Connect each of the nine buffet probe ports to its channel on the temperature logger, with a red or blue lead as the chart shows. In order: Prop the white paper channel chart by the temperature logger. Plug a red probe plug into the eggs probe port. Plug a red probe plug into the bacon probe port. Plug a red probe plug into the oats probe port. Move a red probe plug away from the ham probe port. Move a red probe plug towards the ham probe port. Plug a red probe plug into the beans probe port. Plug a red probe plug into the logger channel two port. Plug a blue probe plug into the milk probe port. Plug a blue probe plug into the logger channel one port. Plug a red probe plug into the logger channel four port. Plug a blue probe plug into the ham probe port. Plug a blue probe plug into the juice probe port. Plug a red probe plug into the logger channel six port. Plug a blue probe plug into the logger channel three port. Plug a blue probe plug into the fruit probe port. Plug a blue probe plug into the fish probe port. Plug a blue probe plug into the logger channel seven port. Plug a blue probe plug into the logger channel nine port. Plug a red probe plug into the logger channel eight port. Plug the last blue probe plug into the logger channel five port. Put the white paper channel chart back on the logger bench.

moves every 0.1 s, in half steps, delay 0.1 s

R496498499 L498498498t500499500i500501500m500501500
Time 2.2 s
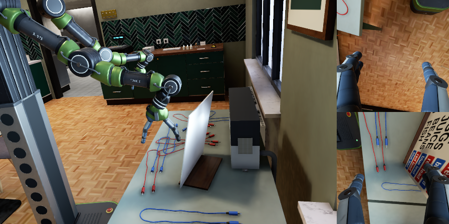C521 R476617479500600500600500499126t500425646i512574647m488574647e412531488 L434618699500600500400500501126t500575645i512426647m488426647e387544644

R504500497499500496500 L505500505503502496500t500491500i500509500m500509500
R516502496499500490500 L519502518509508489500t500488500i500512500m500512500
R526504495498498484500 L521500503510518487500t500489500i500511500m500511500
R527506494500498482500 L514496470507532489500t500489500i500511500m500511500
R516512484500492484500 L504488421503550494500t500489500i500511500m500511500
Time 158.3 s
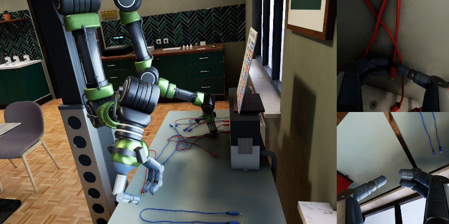C521 R473595364514599491564498577024t500479629i512520630m488520631e433570451 L544669577513599495488506599016t500516627i512483630m488483631e464569562

Lt500505505
Lt500499504i500504501m500505500
Lt500498503
Lt500503502i500505500m500505500
Li500505500m500505500
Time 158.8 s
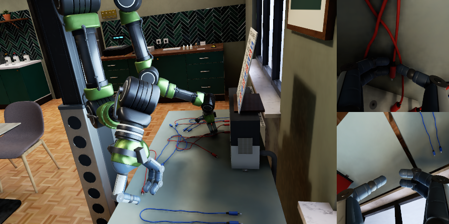C521 R473595364514599491564498577024t500479629i512520630m488520631e433570450 L544669577513599495488506599012t500515628i512486631m488486631e464569562

Li500505500m500505500
Li500504501m500502500
Lt500503503i500504501m500499500
Lt500503503i500504501
Lt500500501i500501499m500503498
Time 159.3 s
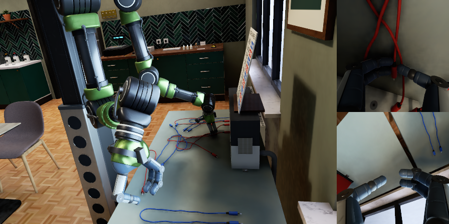C521 R473595364513599491564498577024t500479629i512520630m488520631e433570450 L544669577513599495488506599008t500516627i512492630m488490631e464569562

Lt500495498i500504497m500508496
Lt500490495i500508495m500512494
Lt500489495i500509495m500511494
Li500508496
hold
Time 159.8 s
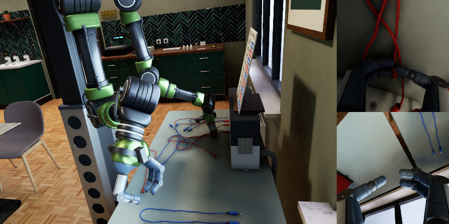C521 R473595364513599491564498577024t500479629i512520630m488520631e433570450 L544670577513599495488506599004t500514625i512494628m488493630e464569562

hold
L496506499
L496504499
L496502499
L496500499
L496498499
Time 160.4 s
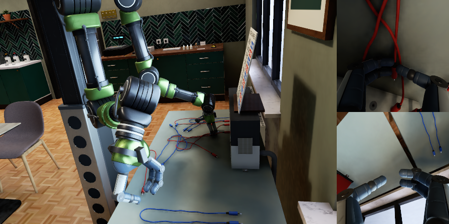C521 R473595364513599491564498577024t500479629i512520630m488520631e433570450 L544670577513599495489507599004t500514625i512494629m488493630e464570562

L496496499
L496494501
L494486501
L491468498
L488450490500504500500i500509495m500511494
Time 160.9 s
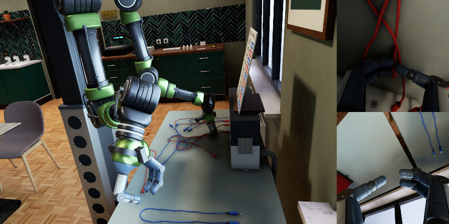C521 R473595364513599491564498577024t500479629i512520630m488520631e433570450 L543668577513599494488507599004t500514625i512494630m488492630e463570562

L476440474500514500500
L463442461500528500500
L449458443500546500500
L439474433500560500500
L431488427500568500500
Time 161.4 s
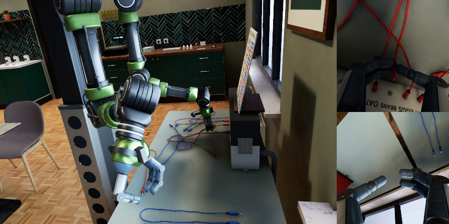C521 R473595364513599491564498577024t500479629i512520630m488520631e433570451 L537658570512599493505507600004t500514625i512494630m488493631e451570562

L429494425500572498500
L429496425498572498500t500493498i500507496m500508495
L431496425498572500500t500496499i500505497m500507496
L434496428498568500500t500498500i500503498m500505497
L436498430498566500500t500498500m500504498
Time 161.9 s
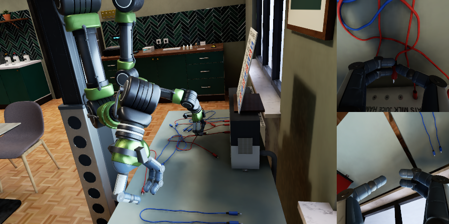C521 R473595364513599491564498577024t500479629i512520630m488520631e433570450 L522657553506599488556507583002t500514627i512497628m488493631e433567569

L436498432498564500500t500497499i500501500m500505497
L439498433498562500500t500496499m500506497
L439498435498562500500
L441498437498560500500
L449500445498550500500t500495498i500501500
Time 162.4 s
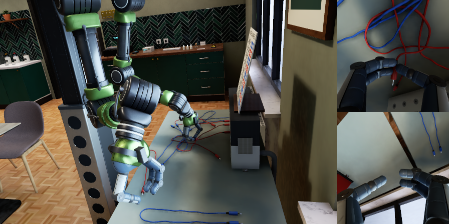C521 R473595364513599491564498577024t500479629i512520630m488520631e433570450 L511657541501599486584507554001t500514628i512498628m488493631e428565576

L460504457498540500500
L471516469498528500500
L479530478498520500500i500501500m500507497
L485544487498512500500m500507496
L492550491t500495498
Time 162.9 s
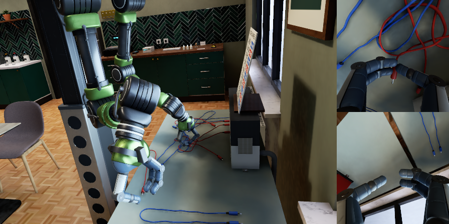C521 R473595364513599491564498577024t500479629i512520630m488520631e433570450 L504660533497599486594507533000t500514628i512499628m488493632e428564582

L495550497i500501500m500506497
L498546500500502500500t500496499i500503499m500504499
L498532502t500495497i500504498m500504498
Lt500493497i500504498m500504498
Lt500492496i500506497m500506497
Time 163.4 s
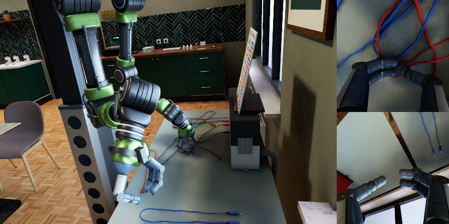C521 R473595364513599491564498577024t500479629i512520630m488520631e433570450 L504669532497599486595507531000t500508626i512501628m488501628e432566580

Lt500492495i500507496m500507496
Lt500492495i500508496m500508496
Lt500492495i500508496m500508496
Li500507496m500507496
Lt500499498i500498499m500498499
Lt500509502i500485502m500485502
Lt500514504i500483503m500480503
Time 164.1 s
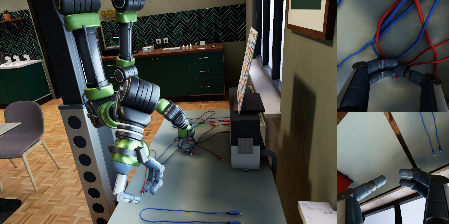C521 R473595364513599491564498577024t500479629i512520630m488520631e433570450 L504669532497599486595507531000t500508625i512500627m488500628e432566580

Li500481503m500482502
Li500482502m500489501
Li500485502
Lt500502500i500489501
Li500493501
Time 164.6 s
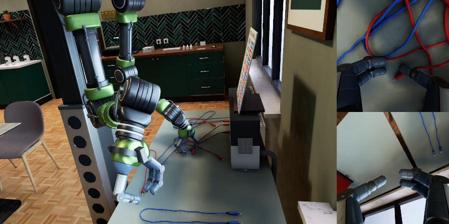C521 R473595364513599491564498577024t500479629i512520630m488520631e433570450 L504669532497599486595507531024t500520629i512477630m488480631e432566580

Lt500502501
Li500498502
Li500499502
L498500500i500500502
Li500500502
Li500501502
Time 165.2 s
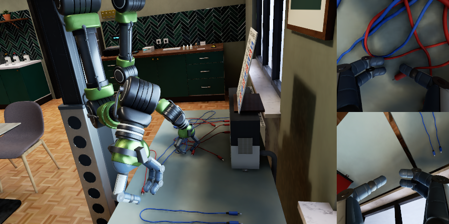C521 R473595364513599491564498577024t500479629i512520630m488520631e433570450 L504669532497599486595507531027t500521630i512476631m488480631e431566580

L500484500i500502501
L498460500i500502501
L489444488500502500500
L473436471500506500500t500499500i500502499
L449446441500510500500
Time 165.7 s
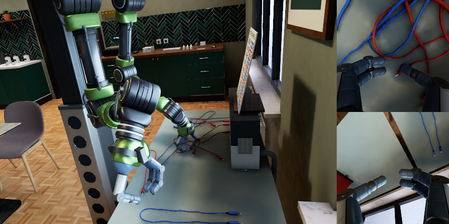C521 R473595364513599491564498577024t500479629i512520630m488520631e433570450 L503664532497599486595507530026t500522630i512478632m488480631e430565581

L427458415500514500500
L410468395500518500500
L402476384500520500500
L396480379498520500500
L394484377498520500500
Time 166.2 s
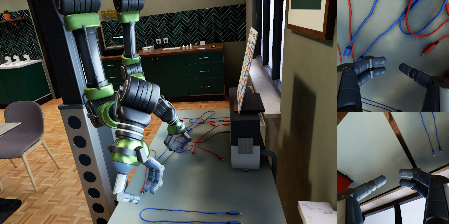C521 R473595364513599491564498577024t500479629i512520630m488520631e433570450 L490655516496599487598507521025t500521630i512479631m488480631e440565590

L392488378498520502500
L392490378500520502500
L392494378500520502500
L394496377500520502500
L397500383500520502500
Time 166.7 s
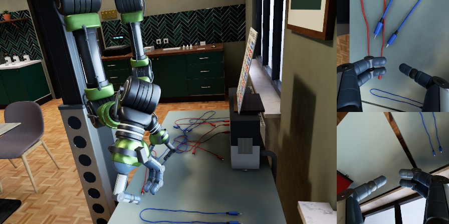C521 R473595364513599491564498577024t500479629i512520630m488520631e433570450 L467653489495599488600506506025t500521630i512479631m488480631e454569574

L406502393500520502500
L428512419
L455526450
L477530478498504500500
L491524494
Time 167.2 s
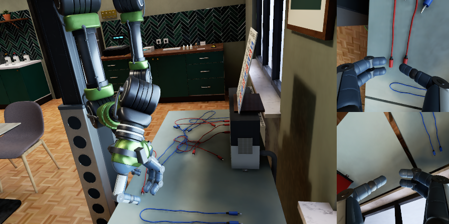C521 R473595364513599491564498577024t500479629i512520630m488520631e433570450 L453655472493599489600507497025t500521630i512479631m488480631e453570559

hold
L498506500
hold
hold
hold
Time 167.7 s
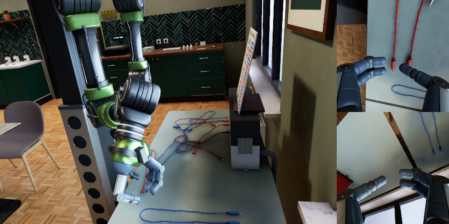C521 R473595364513599491564498577024t500479629i512520630m488520631e433570450 L451658471493599488600507495025t500521630i512479631m488480631e453570557

L500500502
hold
hold
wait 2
L495520487500498500500
L493538475
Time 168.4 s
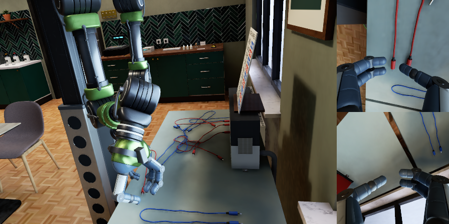C521 R473595364513599491564498577024t500479629i512520630m488520631e433570450 L451658470493599488600507495025t500521630i512479631m488480631e453570557

L492550471500496500500
L495552477
L497550488
L499546496
L498532502
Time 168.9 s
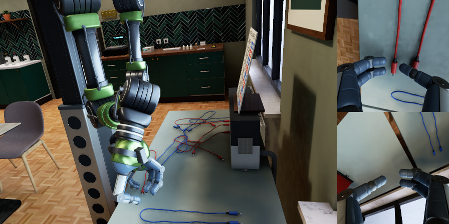C521 R473595364513599491564498577024t500479629i512520630m488520631e433570450 L451667466493599488600507497025t500521630i512479631m488480631e451569547

hold
Lt500503502
Lt500503503
Lt500503504
Lt500504504m500501500
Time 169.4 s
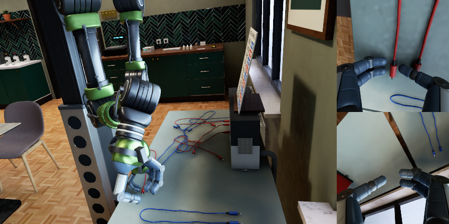C521 R473595364513599491564498577024t500479629i512520630m488520631e433570451 L451669465494599488600506498023t500520627i512480630m488480631e450568545

Lt500499501i500503499m500504498
Lt500494498i500507498m500508497
Lt500488495i500510496m500511495
Li500509497m500509496
Lt500493498i500507499m500507497
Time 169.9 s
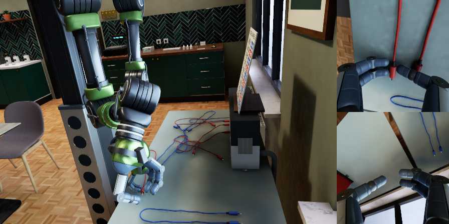C521 R473595364513599491564498577024t500479629i512520630m488520631e433570450 L451670465494599488600506497010t500513624i512486627m488487628e450568544

Lt500494499i500506500m500507498
Li500506500
L501506506t500493498i500507499m500508497
hold
hold
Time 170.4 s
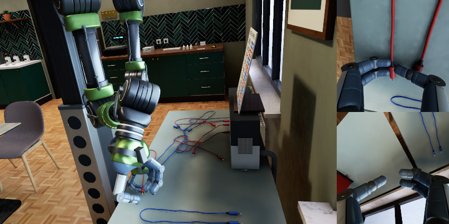C521 R473595364513599491564498577024t500479629i512520630m488520631e433570450 L450670465493599488600507497005t500510624i512488627m488488628e450568544

L501504506
L501502506
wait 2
L499506504
L499510504
Lt500492496i500508498m500509496
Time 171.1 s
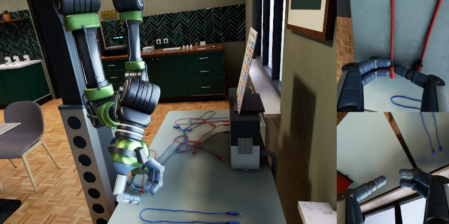C521 R473595364513599491564498577024t500479629i512520630m488520631e433570450 L450670465493599488600507497005t500510624i512488627m488488629e450568545

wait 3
Lt500494498i500506499m500508497
Lt500501501i500500501m500501499
Lt500508504i500494503m500494501
Lt500511505i500491504m500492502
Lt500512506i500490504m500492502
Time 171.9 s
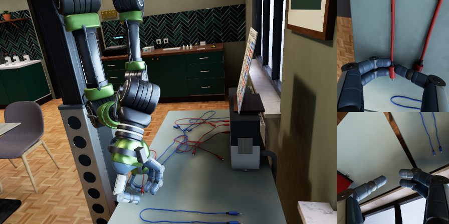C521 R473595364513599491564498577024t500479629i512520630m488520631e433570450 L450670465493599488600507497009t500512624i512487627m488485629e450568544

L501510506t500513507i500490505
Lt500514507i500490505
Lt500515508i500491505m500498501
Lt500515508i500491505m500500501
Lt500516508m500501500
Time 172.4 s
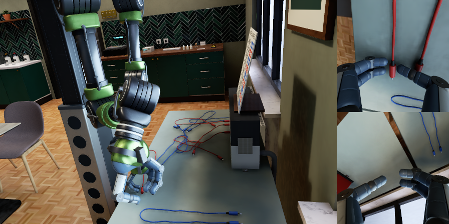C521 R473595364514599491564498577024t500479629i512520630m488520631e433570450 L450670465493599488600506497019t500516625i512481629m488479631e450568544

Lt500516508
Lt500516508i500493504
Lt500517509i500494505
hold
L502512508t500517509
L504494507t500517509i500495504
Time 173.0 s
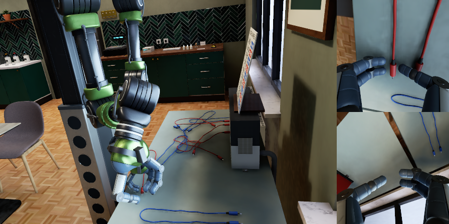C521 R473595364514599491564498577024t500479629i512520630m488520631e433570450 L450669465494599488600506497023t500519628i512478631m488480631e450568544

L504468509t500517508i500496503
L503442512500498502500i500499501
L499424515498494502500i500504497
L495438524500488502500t500491496i500505497
L493466532500484500500t500487494i500504497
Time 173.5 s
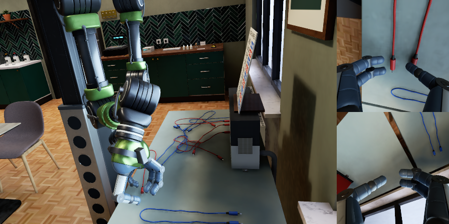C521 R473595364513599492564498577024t500479629i512520630m488520631e433570450 L451662466493599488600507499041t500536636i512475634m488480631e451569550

L492490528500484500500t500488495
L492500522500488500500t500494497
hold
L497500507500496500500
L499500504
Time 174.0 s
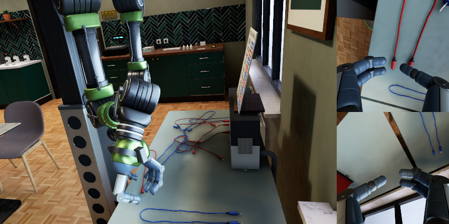C521 R473595364513599491564498577024t500479629i512520630m488520631e433570450 L449658471494599487599507508026t500522630i512479631m488480631e452570555

hold
hold
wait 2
L501520485500504500500
L502538473500506500500
L503552469500508500500
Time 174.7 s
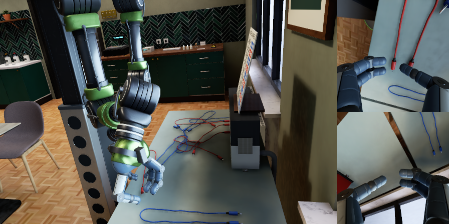C521 R473595364513599491564498577024t500479629i512520630m488520631e433570450 L449659470494599487599507508026t500522630i512479631m488480631e452570554

L503554475
L501552487
L499546496
L498532502
hold
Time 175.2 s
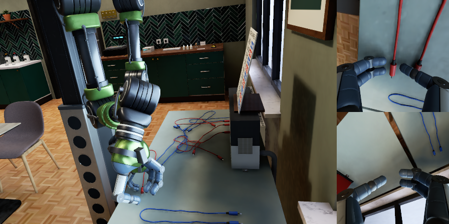C521 R473595364513599491564498577024t500479629i512520630m488520631e433570451 L450669465494599488600506505024t500520628i512479631m488480631e450568544

L497516505
Lt500503503
Lt500501502i500502500m500502499
Lt500499501i500503499m500504498
Lt500495499i500506498m500507497
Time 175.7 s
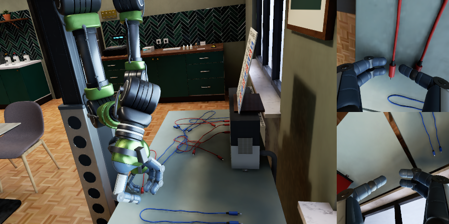C521 R473595364513599491564498577024t500479629i512520630m488520631e433570451 L450670465495599488600506505023t500520626i512480630m488480631e450568543

Lt500490497i500509497m500509496
Lt500490496i500509497m500509496
Lt500493498i500507499m500508497
Lt500494499i500506500m500507498
Lm500507498
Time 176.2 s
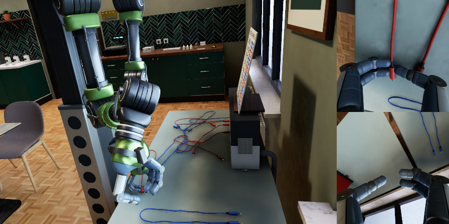C521 R473595364513599491564498577024t500479629i512520630m488520631e433570450 L450671465494599488600507505006t500511623i512488625m488488627e450568543

Lt500494499i500506500m500508498
Lt500493498i500507499m500509497
hold
L501504506
L501502506
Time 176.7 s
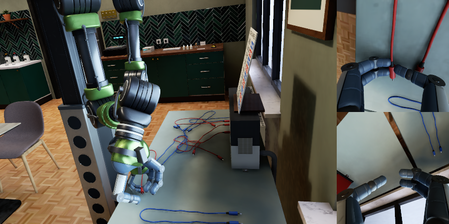C521 R473595364513599491564498577024t500479629i512520630m488520631e433570450 L450670465494599488600507505005t500510624i512488627m488488629e450568543

hold
Lt500492497i500508498m500510495
L499508504
L499510504
hold
hold
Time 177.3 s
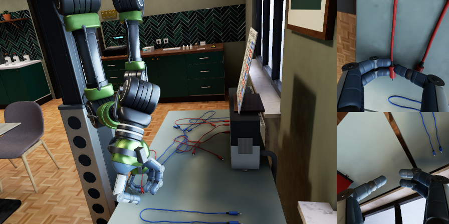C521 R473595364513599491564498577024t500479629i512520630m488520631e433570450 L450670465494599488600507505005t500510625i512488628m488488630e450568543

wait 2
Lt500496499i500505499m500506497
L501510506t500505503i500497502m500498500
Lt500511505i500492503m500492501
Lt500512505i500491503m500492501
Lt500513506i500490504m500493501
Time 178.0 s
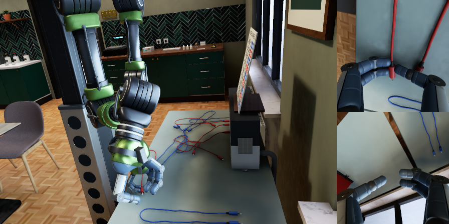C521 R473595364513599491564498577024t500479629i512520630m488520631e433570450 L450670465494599488600507505008t500511625i512487627m488485630e450568543

Lt500514507i500491505m500494501
L501512506t500515507i500491504
Lt500515507i500492504m500500501
Lt500516508i500492505m500502500
Li500493505
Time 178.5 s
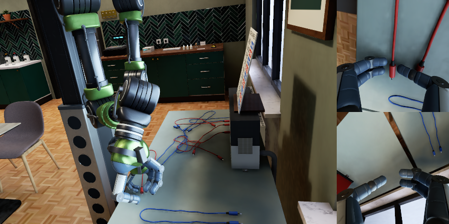C521 R473595364514599491564498577024t500479629i512520630m488520631e433570450 L450670465494599487600507504021t500517625i512480629m488477631e450568543

Lt500516509
Lt500516509
Lt500517509i500494505
Lt500517509
L504516507t500517509
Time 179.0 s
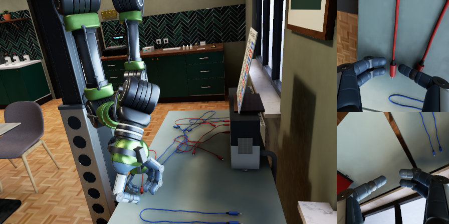C521 R473595364514599491564498577024t500479629i512520630m488520631e433570450 L450669465494599487600506505023t500519627i512479631m488479631e450568543

L504514507t500518509
Li500496503
hold
Lt500517508
Li500498501
hold
Lt500517507i500499500
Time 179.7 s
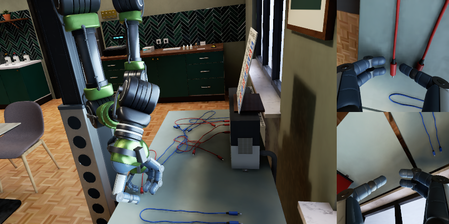C521 R472595364514599491564498577024t500479629i512520630m488520631e433570450 L449669465495599487600506505026t500521630i512477633m488479631e450568543

Lt500504505i500505499m500505500
Lt500497502i500507499
Lt500496501m500505500
L500516508t500496501i500507499m500505500
Lt500496501i500506499m500505500
Li500505500m500505500
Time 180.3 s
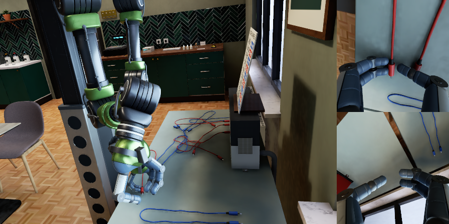C521 R473595364513599491564498577024t500479629i512520630m488520631e433570450 L451669465495599487600506505012t500515628i512485631m488486631e450568543

Lt500497502i500505501m500503500
Lt500503502i500504501m500500499
Lt500500501i500501499m500503498
Lt500494497i500504497m500507496
Lt500489493i500508495m500511494
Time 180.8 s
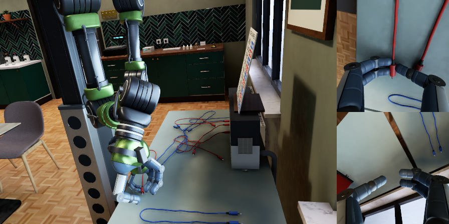C521 R473595364513599491564498577024t500479629i512520630m488520631e433570450 L450669465494599487600506504007t500513627i512489630m488488631e450568543

Lt500489494i500509496m500511494
hold
hold
L500506508
L500504508
L500502508
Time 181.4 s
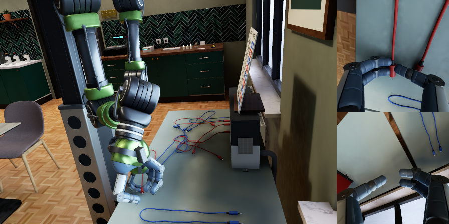C521 R473595364513599491564498577024t500479629i512520630m488520631e433570450 L450670465494599487600507504005t500511626i512490628m488489630e450568543

L500500508
L500498508
L499496506
L499492504
L498486502
